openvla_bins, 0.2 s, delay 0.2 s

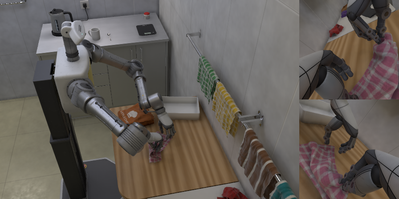R 31 284 1727, 3 78 63, 91 -28 30, 0, tips 18 45 135, 26 56 136, 7 58 136, -11 51 132. L 97 219 1839, 3 77 63, -62 -48 62, 42, tips 14 -21 134, 25 -80 136, 7 -80 135, -11 -80 131. Base. Camera 1400, -3 -77 -63

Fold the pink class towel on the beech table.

137 127 129 128 130 129 0 128 128 128 128 128 128 128 128 128 128 128 128 126 117 130 128 125 125 104 128 128 128 128 128 128 128 128 128 128 128 128 128 128 128
